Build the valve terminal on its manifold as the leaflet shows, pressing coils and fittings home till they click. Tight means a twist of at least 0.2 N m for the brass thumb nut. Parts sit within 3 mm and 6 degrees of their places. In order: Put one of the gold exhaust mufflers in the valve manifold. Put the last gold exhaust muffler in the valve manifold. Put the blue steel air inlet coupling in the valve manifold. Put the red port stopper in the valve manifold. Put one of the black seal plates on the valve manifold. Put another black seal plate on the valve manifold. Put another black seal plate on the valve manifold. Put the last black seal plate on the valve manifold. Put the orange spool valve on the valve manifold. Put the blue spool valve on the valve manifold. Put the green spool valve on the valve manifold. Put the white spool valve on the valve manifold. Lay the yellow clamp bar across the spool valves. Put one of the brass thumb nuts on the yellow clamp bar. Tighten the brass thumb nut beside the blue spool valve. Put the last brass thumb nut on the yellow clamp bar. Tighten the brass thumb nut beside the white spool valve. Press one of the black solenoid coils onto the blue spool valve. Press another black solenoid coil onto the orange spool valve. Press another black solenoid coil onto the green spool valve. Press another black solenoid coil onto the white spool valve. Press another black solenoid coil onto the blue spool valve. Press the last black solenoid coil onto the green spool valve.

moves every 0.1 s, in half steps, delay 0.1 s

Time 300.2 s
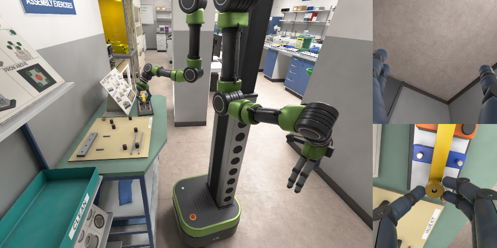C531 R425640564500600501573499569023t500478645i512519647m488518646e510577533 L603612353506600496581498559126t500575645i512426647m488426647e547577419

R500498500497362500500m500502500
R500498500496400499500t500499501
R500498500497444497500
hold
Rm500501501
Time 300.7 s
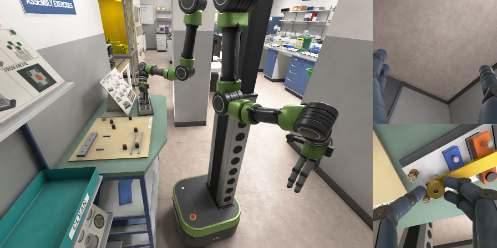C531 R425640563500600500507500600025t500478645i512521647m488520646e500577539 L603612353506600496581498559126t500575645i512426647m488426647e547577419

hold
R503500500500500500500
hold
R501500501t500505500i500495500m500494500
R501500501500504500500
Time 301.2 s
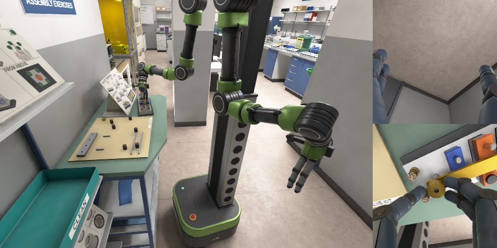C531 R425640563500600500505500600024t500479646i512520647m488520647e500577539 L603612353506600496581498559126t500575645i512426647m488426647e547577419

R501500501500508500500t500505500i500495500m500494500
R501500501500510500500t500501500i500499500m500498500
R501500501500528500500t500507497i500494498m500494498
R501500501501568501500t500514494i500489496m500489496
R501500501501606501500t500519491i500485494m500485494
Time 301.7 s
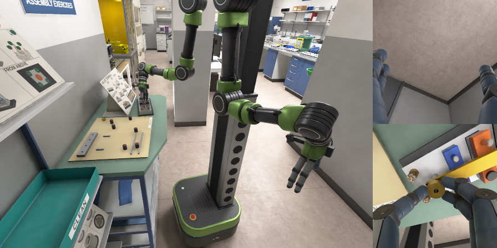C531 R425640563500600500522500598016t500483645i512516647m488515647e503577538 L603612353506600496581498559126t500575645i512426647m488426647e547577419

R500498503500628500500m500486494
R500498503499636501500t500518492i500486494m500486494
R501498504500640503500
R501498504500638503500
R503498503501632501500
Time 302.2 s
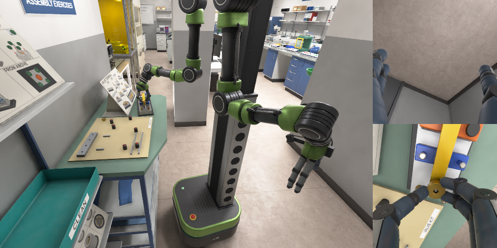C531 R424640564502600500593499537014t500483645i512515646m488514646e516577530 L603612353506600496581498559126t500575645i512426647m488426647e547577419

R500496503501618504500
R500496503501580504500
R500496503501542504500
hold
hold
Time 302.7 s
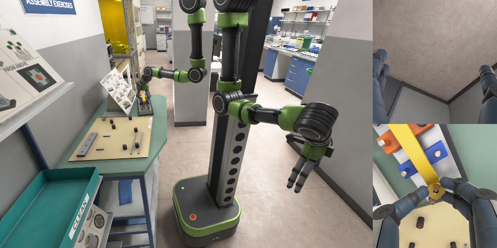C531 R424640564500600499599500484014t500483645i512515646m488514646e521577529 L603612353506600496581498559126t500575645i512426647m488426647e547577419

hold
Ri500487496m500487495
R501496501500496500500t500508497i500494498m500494498
R501498501500488500500t500499500i500500499m500499500
R504498501500456500500t500498500i500501500m500501500
R503498500500420500500t500497500i500502500m500503500
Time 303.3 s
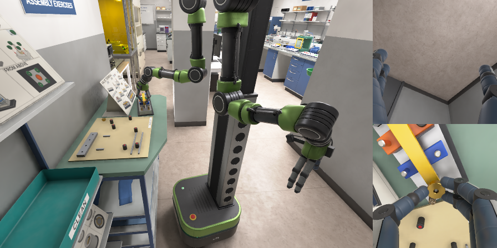C531 R424640564500600500599500488017t500482645i512517646m488515647e521577529 L603612353506600496581498559126t500575645i512426647m488426647e547577419

R503500500500388500500t500498500i500503500
R500500500500370500500m500503500
R500500500499360501500
R500498500499358501500
R500498500497358500500
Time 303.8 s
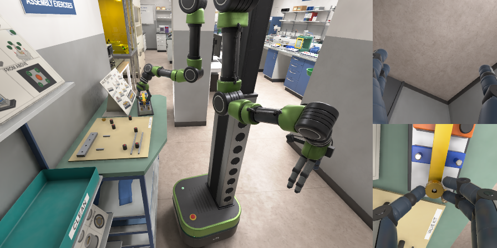C531 R425640564501600501575499566023t500479645i512520646m488519647e511577533 L603612353506600496581498559126t500575645i512426647m488426647e547577419

R500498500497358500500
R500498500497390500500
R501498501499434499500m500502500
Ri500501500
R503498500t500499500
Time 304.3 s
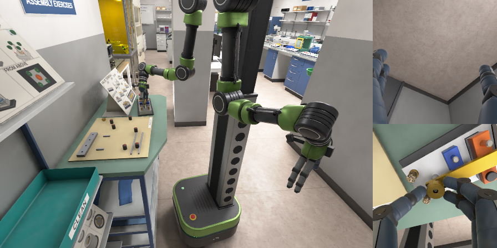C531 R425640563499600500507500600024t500479645i512520646m488520647e501577539 L603612353506600496581498559126t500575645i512426647m488426647e547577419

hold
hold
R501500501500504500500t500504501i500496501m500494500
R501500501500506500500
R501500501500508500500t500504500i500495500
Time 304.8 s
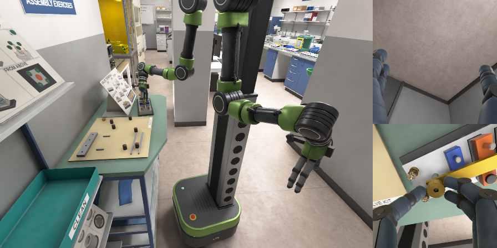C531 R425640563500600500506500600022t500480646i512519647m488519647e501577539 L603612353506600496581498559126t500575645i512426647m488426647e547577419

R500500500500516500500t500503500m500498500
R500500500500552500500t500508497i500494498m500495498
R499500501500594500500t500514494i500489496m500489496
R499500501500624500500t500519491i500485494m500485494
R500498503499630501500
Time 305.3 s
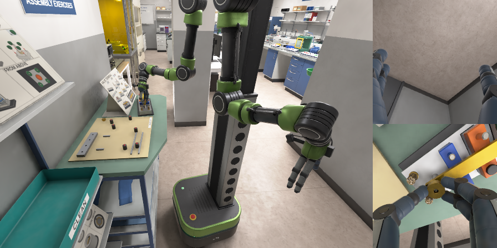C531 R425640563501600501540499592015t500483645i512516646m488515646e507577535 L603612353506600496581498559126t500575645i512426647m488426647e547577419

R500498503500596503500t500518492m500485494
hold
R501498501500520503500
Rt500515493i500488495m500488495
Rt500512495i500490496m500490496
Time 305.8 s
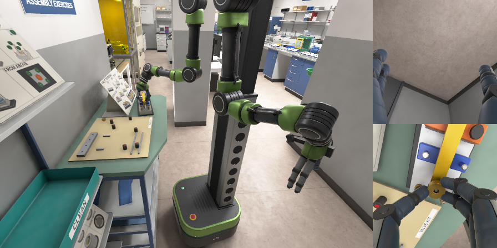C531 R424640563500600500580500560014t500484645i512516646m488515646e513577532 L603612353506600496581498559126t500575645i512426647m488426647e547577419

hold
R501498501500524500500i500490497
R501498501500566500500
R501498501500602500500
R503498503501618501500t500514495
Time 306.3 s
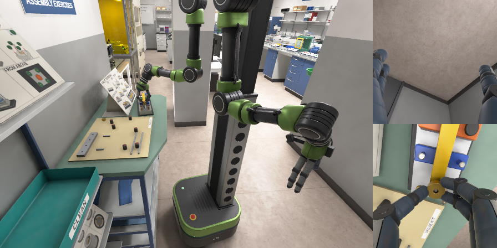C531 R424640564501600500591499541015t500483645i512516646m488514646e516577530 L603612353506600496581498559126t500575645i512426647m488426647e547577419

R500496503500610503500t500517493i500488495m500488495
R500496503501574504500t500519492i500487495m500486495
hold
Rm500486494
hold
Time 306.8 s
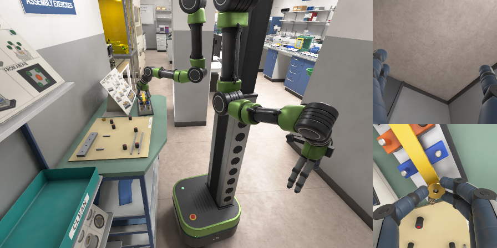C531 R424640564500600500599500485014t500483645i512515646m488515646e521577529 L603612353506600496581498559126t500575645i512426647m488426647e547577419

R501498501500502500500
hold
hold
R501498501500498500500t500517493i500488495m500487495
R501498501500488500500t500508497i500495498m500494498
R503498500500456500500t500499500i500501500m500501500
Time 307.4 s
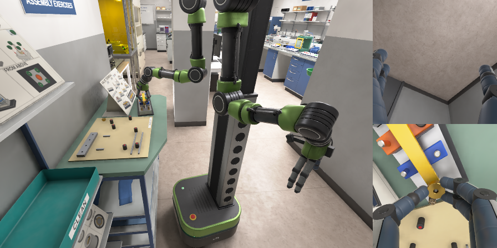C531 R424640564500600500599500486015t500483645i512516646m488515646e521577529 L603612353506600496581498559126t500575645i512426647m488426647e547577419

R503498500500420500500t500498500i500502500m500502500
R503498500500388500500t500497500i500503500m500503500
R500498500500370500500t500498500i500503500m500504500
R500498500499362501500
R500498500499358501500t500500499
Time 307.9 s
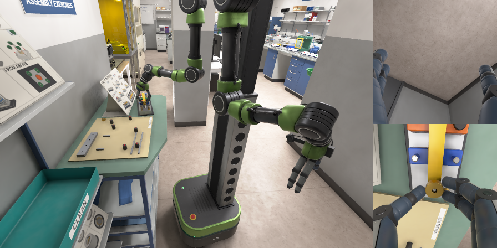C531 R425640563501600501582499558023t500479645i512519647m488519646e514577531 L603612353506600496581498559126t500575645i512426647m488426647e547577419

R500498500497358500500i500502500m500502500
R500498500497358500500t500499500m500502500
R500498500496390499500
R500498500497436497500
R501500501499474499500
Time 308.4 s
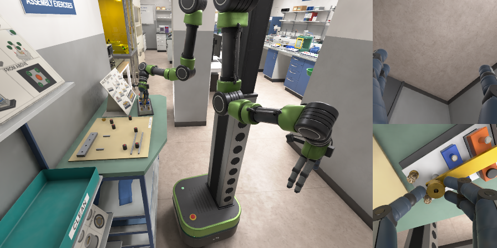C531 R425640563500600500509500600026t500478645i512521647m488521647e501577538 L603612353506600496581498559126t500575645i512426647m488426647e547577419

hold
hold
R503498500
Rt500504500i500495500m500495500
R501500501500504500500
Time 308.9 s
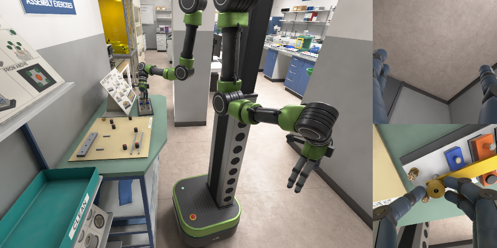C531 R425640563500600500505500600025t500478645i512520647m488520647e500577539 L603612353506600496581498559126t500575645i512426647m488426647e547577419

R501500501500506500500t500504500i500495500m500495500
R501500501500508500500t500504500i500499500m500495500
R503500500500520500500t500501500i500498500m500499500
R500500500500560500500t500508497i500493498m500494498
R500500500500600500500t500514494i500488495m500489495
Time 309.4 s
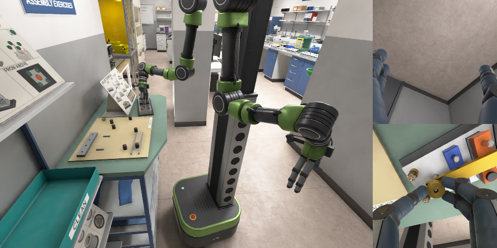C531 R425640563500600500519500598017t500482645i512517647m488516647e502577538 L603612353506600496581498559126t500575645i512426647m488426647e547577419

R501500501500628500500t500517492i500486494m500487494
R501498501500626500500t500517492i500486494m500486494
R501498501499588501500i500487495
R500496503500546503500m500489496
Rm500489496
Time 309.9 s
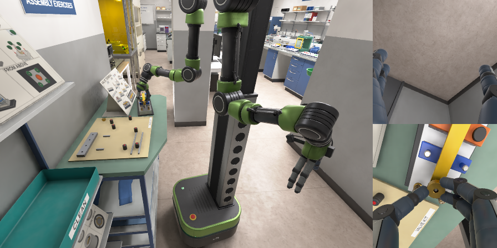C531 R424640563501600500579500561014t500483644i512515646m488514646e512577532 L603612353506600496581498559126t500575645i512426647m488426647e547577419

R501498501
hold
hold
R501498501500532500500
R501498501500576500500
R503498503500608500500m500487495
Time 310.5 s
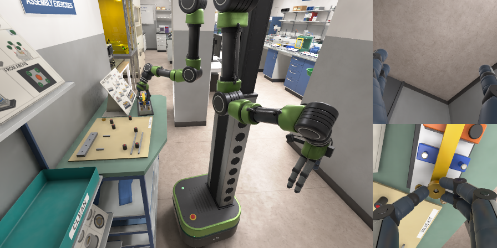C531 R424640564501600500585500552014t500484644i512514646m488515646e515577531 L603612353506600496581498559126t500575645i512426647m488426647e547577419

R504498501501622501500
R503498500500606503500i500491496m500485494
R501498499501568504500
Ri500495498
Rt500516494m500482493
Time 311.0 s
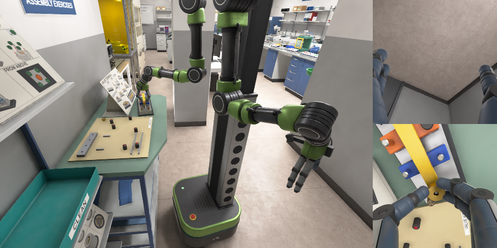C531 R424640565500600500599500487012t500484644i512510644m488518646e521577529 L603612353506600496581498559126t500575645i512426647m488426647e547577420

hold
hold
R501498493500500500500t500512495m500484494
R503498492499490499500t500505498i500499499m500494498
R503498492499456499500t500499500i500501500m500501500
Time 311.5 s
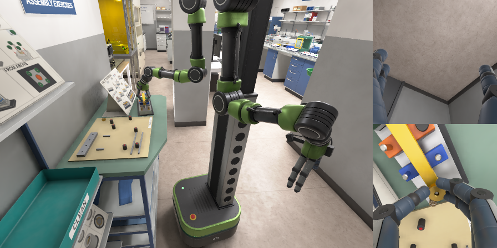C531 R424640565500600501599500485012t500484644i512510645m488518646e521577529 L603612353506600496581498559126t500575645i512426647m488426647e547577419

R503498492499420499500t500498500i500502500m500502500
R503498492499390499500t500497500i500503500m500503500
R503498492499372501500
R503498494499362501500
R500498497497360503500t500501499
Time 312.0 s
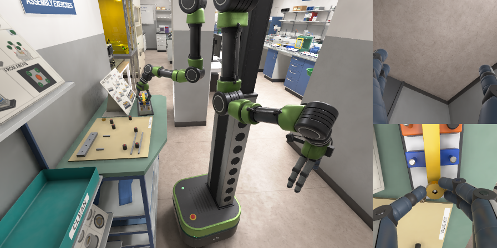C531 R425640564501600501588498548021t500479644i512515646m488521647e514577531 L603612353506600496581498559126t500575645i512426647m488426647e547577419

R499498499496390501500i500498499
R497498500496436501500t500502499
Rt500501500i500495498
R500500500499492499500i500494498
Ri500494498
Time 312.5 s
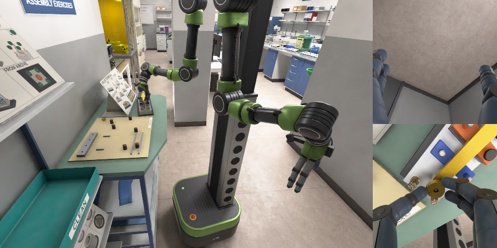C531 R425640563500600500546500589021t500481644i512517646m488521647e507577535 L603612353506600496581498559126t500575645i512426647m488426647e547577419

Ri500493498
Rt500501502i500501501m500495500
R500498500500504500500i500502501
R500498500500508500500t500502501m500495500
R501500501501510501500t500504500m500495500
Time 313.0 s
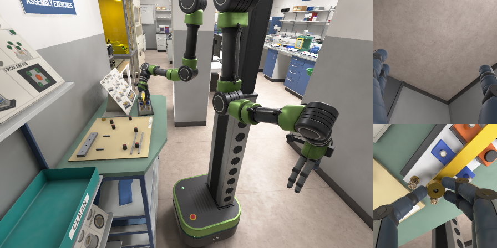C531 R425640563500600500547500589020t500481645i512518646m488518647e507577535 L603612353506600496581498559126t500575645i512426647m488426647e547577419

R501500501500510500500t500507497i500495498m500495498
R501500501500508500500t500515494i500488496m500489496
R501500501500518500500t500521490i500482493m500484493
R501500501500546500500t500521490m500484493
R501498501500576500500t500523489i500482493m500482492
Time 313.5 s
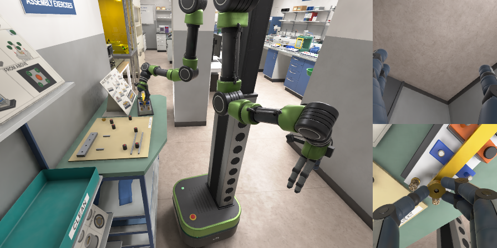C531 R424640563500600500555500584014t500484644i512516646m488515646e508577534 L603612353506600496581498559126t500575645i512426647m488426647e547577419

R501498501500596500500t500525487i500480492m500480491
R501498501501596501500t500526486i500479491m500479490
R501498501500568503500
Ri500477490m500487494
hold
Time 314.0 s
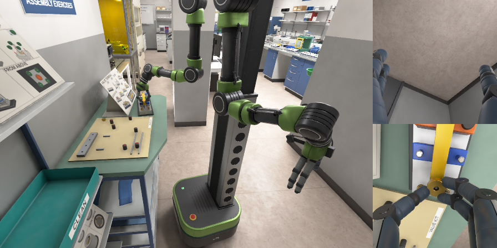C531 R425640563500600500591500542012t500484644i512517646m488510644e516577530 L603613352506600496581498559126t500575645i512426647m488426647e547577419

hold
hold
R501498507500522500500
R501498507500538500500
R500498506500536500500
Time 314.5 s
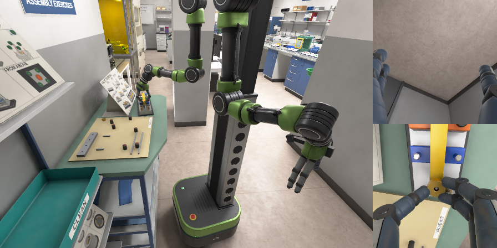C531 R424640563500600500594500534013t500484644i512517646m488512644e517577529 L603612353506600496581498559126t500575645i512426647m488426647e547577419

hold
hold
Ri500478489m500483493
hold
hold
R503498503501520501500i500477489
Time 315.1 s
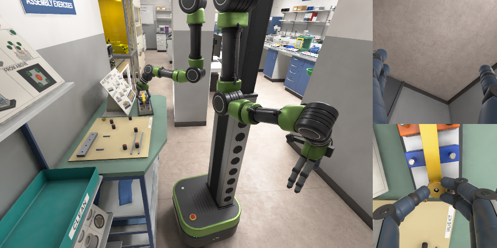C531 R424640563500600500597500523013t500485644i512516646m488513645e518577529 L603612353506600496581498559126t500575645i512426647m488426647e547577419

R503498503501536501500
R503498503500536500500
Rm500482493
hold
hold
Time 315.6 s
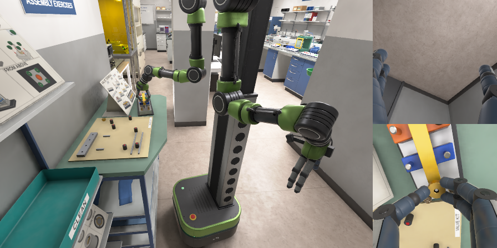C531 R424640564500600500600500506013t500485644i512515646m488515645e520577529 L603612353506600496581498559126t500575645i512426647m488426647e547577419

hold
R504498501500522500500
R504498501500538500500
R503498500500538500500
R503498500i500479490
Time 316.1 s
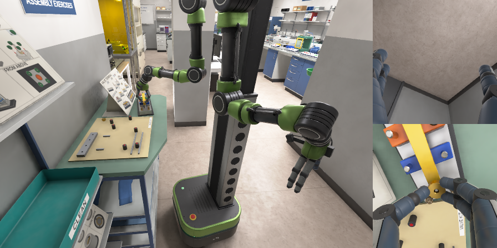C531 R424640564500600500600500495013t500484644i512515646m488515646e520577529 L603612353506600496581498559126t500575645i512426647m488426647e547577419

hold
hold
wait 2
Rt500513495i500489496m500489497
Rt500499500i500499500m500499500
Rt500499500i500501500m500501500
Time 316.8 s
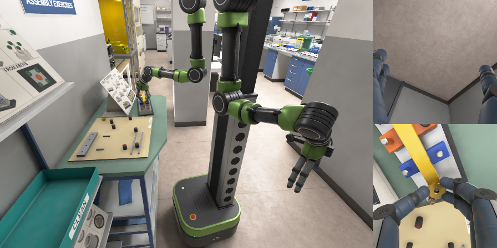C531 R424640564500600500599500489015t500483644i512516646m488516646e521577529 L603612353506600496581498559126t500575645i512426647m488426647e547577419

Rt500498500i500503500m500503500
Rt500499500
hold
Rt500500499
hold
R501502501500478500500
